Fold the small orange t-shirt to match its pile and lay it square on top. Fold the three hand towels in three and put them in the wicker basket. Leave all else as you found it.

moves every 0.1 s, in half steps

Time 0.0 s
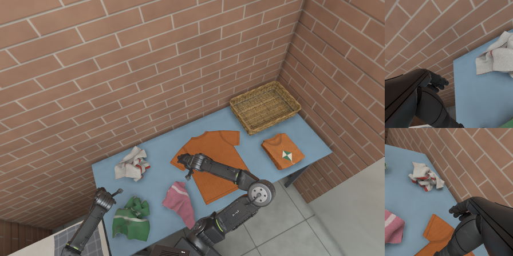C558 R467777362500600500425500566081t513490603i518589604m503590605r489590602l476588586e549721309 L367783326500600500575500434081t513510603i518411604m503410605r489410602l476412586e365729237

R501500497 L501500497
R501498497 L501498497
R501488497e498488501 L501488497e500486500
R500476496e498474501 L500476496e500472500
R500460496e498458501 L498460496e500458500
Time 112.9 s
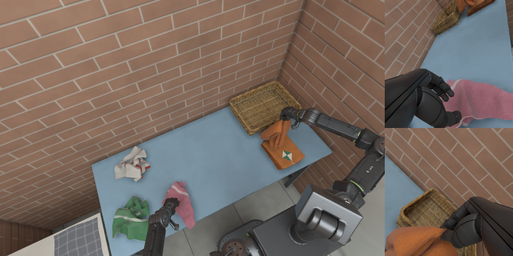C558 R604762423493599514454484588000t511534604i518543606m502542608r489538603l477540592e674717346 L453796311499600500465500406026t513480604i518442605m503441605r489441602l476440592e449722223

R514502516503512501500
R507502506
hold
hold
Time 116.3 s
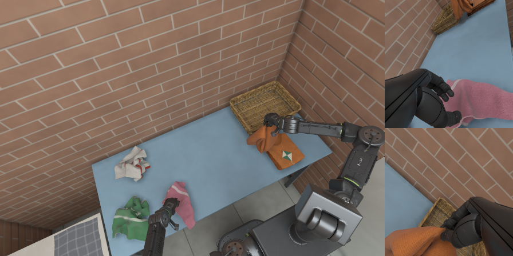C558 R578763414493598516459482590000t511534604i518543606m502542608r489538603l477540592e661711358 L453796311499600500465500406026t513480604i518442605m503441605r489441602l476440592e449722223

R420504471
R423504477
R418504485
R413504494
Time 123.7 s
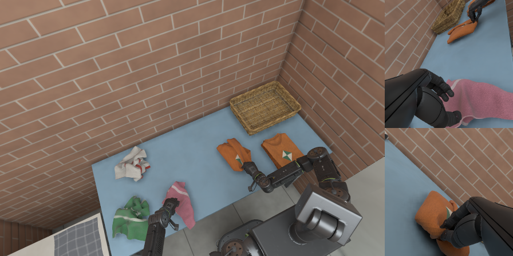C558 R552823374479589541460454579000t511534604i519543606m502542608r489538603l477540592e636763360 L453796311500600500465500406026t513480604i518442605m503441605r489441602l476440592e449722223

R513524476492498497500e520522477
R509518482e516516482
Re510510489
R505506496
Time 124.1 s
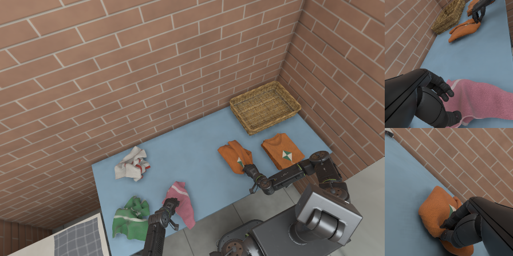C558 R553825372480590538459457580000t511534604i519543606m502542608r489538603l477540592e639766356 L453796311499600500465500406026t513480604i518442605m503441605r489441602l476440592e449722223

hold
hold
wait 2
Rt507534480i496479489m502487492r500503500l500502500
R502502499497500499500t504516492i498494496m501501496r499509501l498508501e505502496
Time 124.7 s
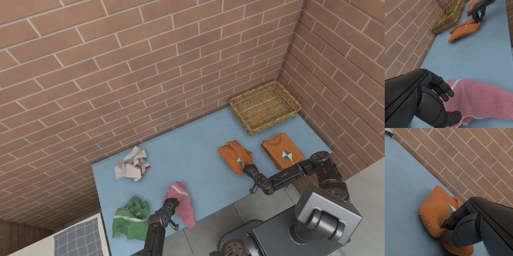C558 R553826372480590538459457580000t511534604i519543606m503543608r489539602l477541592e639766356 L453796311499600500465500406026t513480604i518442605m503441605r489441602l476440592e449722223

R503502496t502492500i500513500m501513499r499523502l499521501e510504493
R503500496496500497500t501482501i499518500m500516499r500519500l500521500e511506490
R505498496496498497500t502478501i499519499m501514498
R504498494496498497500t500485500i499512499m500511498r501507498l502507499
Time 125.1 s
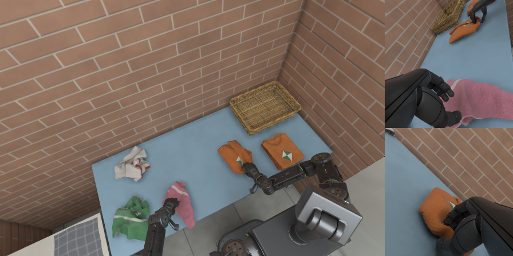C558 R554825371482592536458460581030t513518605i518562605m504559605r489559603l476562592e640767354 L453796311499600500465500406026t513480604i518442605m503441605r489441602l476440592e449722223

R506498493495498498500t500495500i500504499m500506499l501503499
R505496491495500498500m500503500
R507490490494498496500
R509486487494498496500
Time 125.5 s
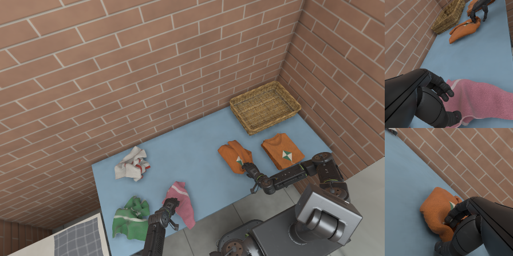C558 R554824370483593532456463582035t513516605i518563605m504563605r490563602l477564592e641767355 L453796311499600500465500406026t513480604i518442605m503441605r489441602l476440592e449722223

R513480485494496496500
R515474484492496497500
R517470483491494495500
R517468485491494495500
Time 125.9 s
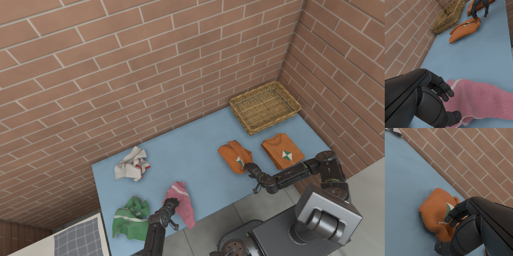C558 R557820367484595528453468582035t513516605i518563605m504563605r490563602l477565591e644764355 L453796311499600500465500406026t513480604i518442605m503441605r489441602l476440592e449722223

R519466489490492493500
R520466491490492493500
R521466492489490494500
R522468494489490494500
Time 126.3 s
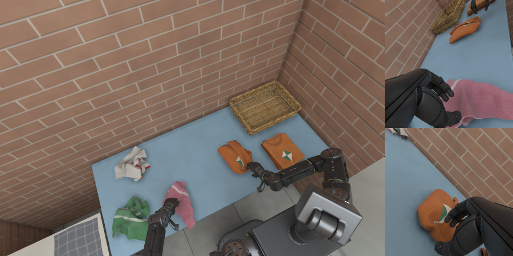C558 R560814365487597521448475582035t513516605i518563605m504563605r490563602l477565591e649759356 L453796311499600500465500406026t513480604i518442605m503441605r489441602l476440592e449722223

R518472496491492495500
R514478498494492496500e515468508
hold
R506496499
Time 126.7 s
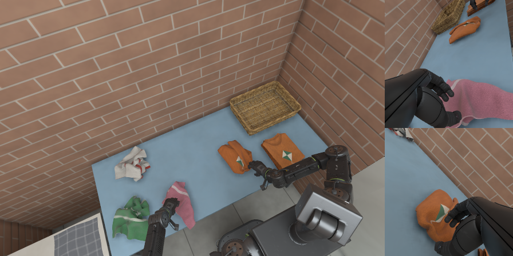C558 R562810365488598517444479580035t513516605i518563605m504563605r490563602l477565591e652754357 L453796311499600500465500406026t513480604i518442605m503441605r489441602l476440592e449722223

hold
hold
hold
hold
B508498500
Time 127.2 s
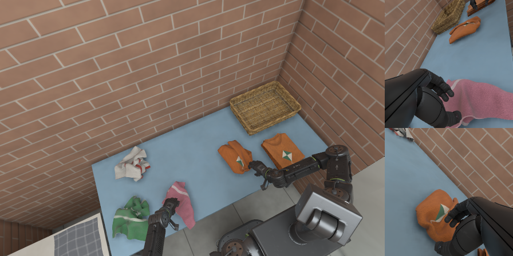C558 R562810365488598517444479580035t513516605i518563605m504563605r490563602l477565591e652753357 L453796311499600500465500406026t513480604i518442605m503441605r489441602l476440592e449722223

B521494499
B535490499
B543488499
B546487499
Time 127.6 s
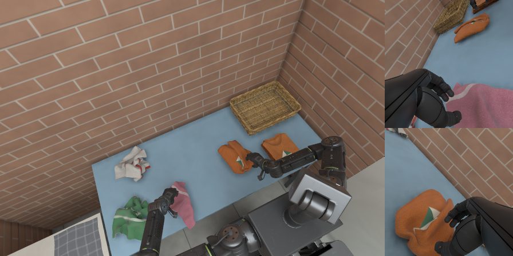C558 R560810381488598517444479580035t513516605i518563605m504563605r490563602l477565591e650753370 L451796327499600500464500407026t513480604i518442605m503441605r489441602l476440592e446722237

B543488499
B534490499
B520494499
hold
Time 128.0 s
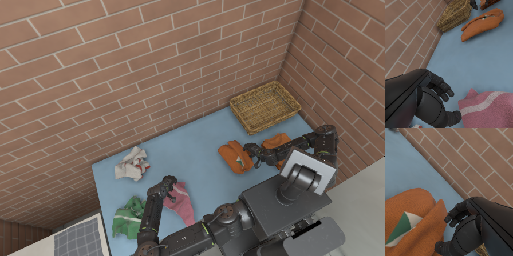C558 R558810394488598517444479581035t513516605i518563605m504563605r490563602l477565591e649753385 L449796341499600499464499407026t513480604i518442605m503441605r489441602l476440592e444722251

R502498490
hold
hold
hold
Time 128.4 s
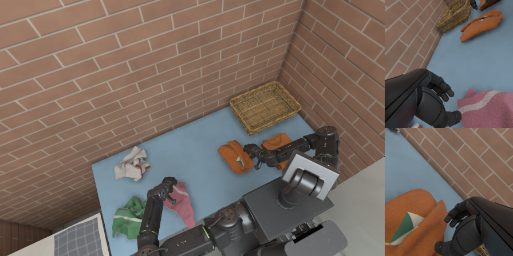C558 R558810392488598517444479580035t513516605i518563605m504563605r490563602l477565591e649753385 L449796339500600500464500407026t513480604i518442605m503441605r489441602l476440592e444722252

hold
hold
hold
hold
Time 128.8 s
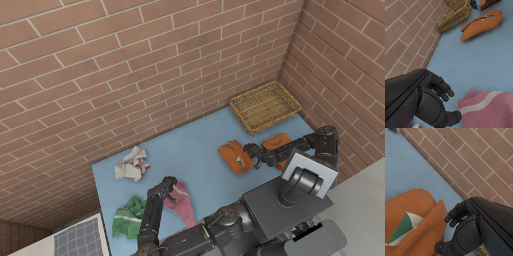C558 R558810393488598517444479580035t513516605i518563605m504563605r490563602l477565591e649753385 L449796340499600500464500407026t513480604i518442605m503441605r489441602l476440592e444722252

hold
hold
R500498504 L517502512500498500500t500503500i500497500m500497500r500497500l501497500
R499494507497498499500 L536500525500496500500t500504500i500496500m500496500r500496500l501496500
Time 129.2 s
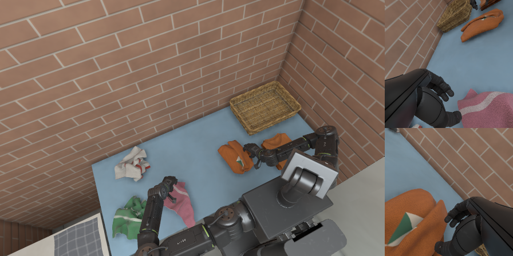C558 R558810393488598517444479580035t513516605i518563605m504563605r490563602l477565591e648753385 L450796341500600500465500406028t513481604i518440605m503440605r489440602l477438592e444722252

R496492515494496496500 L561502544500492500500
R493490523493494494500 L576502559500490500500l500498500
R489490529493494494500 L586504570500490500500
R488490530493494494500 L589506573502488499500
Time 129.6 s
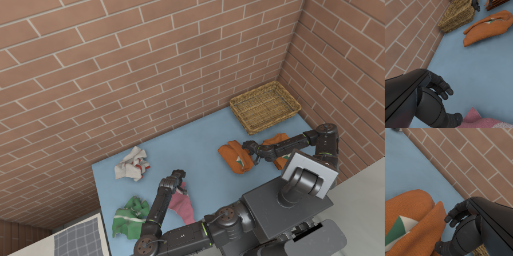C558 R557808397491599513441484579035t513516605i518563605m504563605r490563602l477565591e648751387 L462796351500600499470499405033t512484604i518438605m503437605r489437602l477436592e442727259

R488490530493494494500 L590506575502488499500
R488492530492494493500 L589508576502488499500
R488494530490492493500 L587508576502488499500
R487496533491492495500 L585510577502486499500
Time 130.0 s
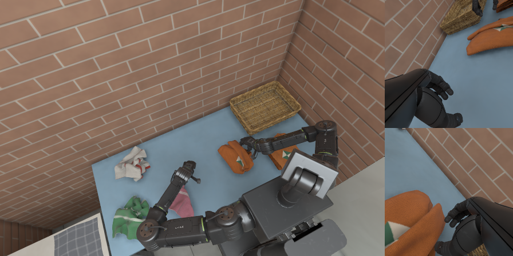C558 R555807402494600507438491578035t513516605i518563605m504563605r490563602l477565591e646748389 L477798364500600499476499403034t513484604i518438605m503437605r489437602l477436592e440736274

R485498534491492495500 L583510578503486501500e510552606
R483498534493492494500 L581510579501486502500e517548611
R482500537492490493500 L581512583498486501500e527548618
R481502540492490493500 L581516588498484501500e538548624
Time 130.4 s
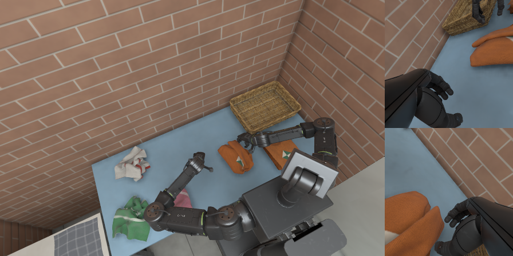C558 R552806408498600502433497574035t513516605i518563605m504563605r490563602l477565591e643745391 L491800378500600498485498401034t513484604i518438605m503437605r489437602l477436592e442745293

R478506543491488491500 L582520594496482500500
R476510542492488493500 L580524595494482501500
R474510543492488493500e459482521 L575530595492484502500
R473512541494488492500 L573534589492484502500
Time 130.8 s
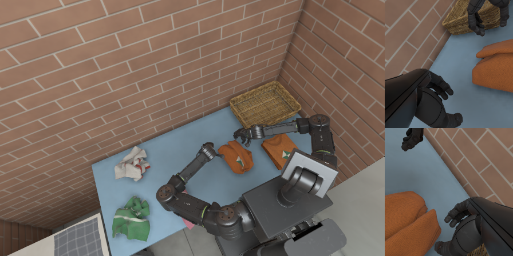C558 R548808416503600497428504569035t513516605i518563605m504563605r490563602l477565591e637743395 L504804394500600494495494400034t513484604i518438605m503437605r489437602l477436592e452753314

R475516536494490492500 L570540582492488502500
R479520530495492494500 L564544571494490501500
R484530523495496494500 L555550556494494501500
R487540515496498495500 L545556539496496500500
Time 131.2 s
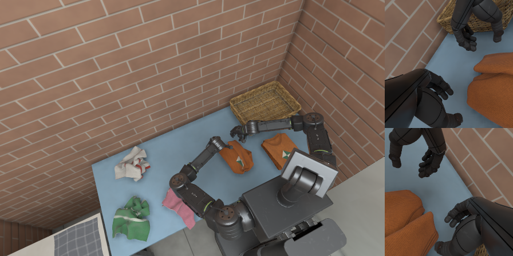C558 R544812421508599493426510566035t513516605i518563605m504563605r490563602l477565591e630742397 L515811407500599489501489401034t513484604i518438605m503437605r489437602l477436592e465758329

R490546507 L533556524
R493544503499500498500 L522550514498500501500
R496532500 L511532506e519504511
hold
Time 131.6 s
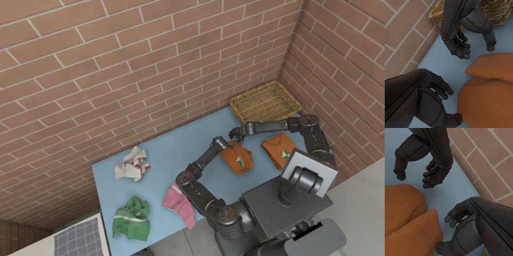C558 R543818422509599492426512566035t513516605i518563605m504563605r490563602l477565591e627746397 L519818409500599487501487401034t513484604i518438605m503437605r489437602l477436592e472761333

L499506498
hold
L499502498
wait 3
R498500496 L498502496
L496502497
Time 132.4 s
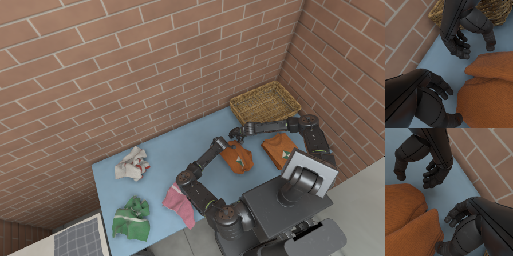C558 R543819422509599492426512566035t513516605i518563605m504563605r490563602l477565591e626746397 L519819409500599488501488401034t513484604i518438605m503437605r489437602l477436592e472761333

hold
R498502496
hold
hold
R499500498
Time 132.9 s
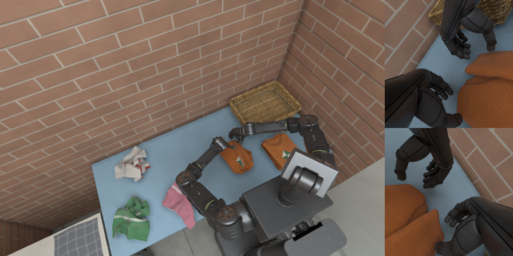C558 R543819422509599492426512566035t513516605i518563605m504563605r490563602l477565591e626746397 L518819409500599488501488401034t513484604i518438605m503437605r489437602l477436592e472761333

R498504501499500498500 L500502500
R495508504 L498508505499500498500
R492518506498500496500 L498516510497500499500
R492526506 L498526510497500499500
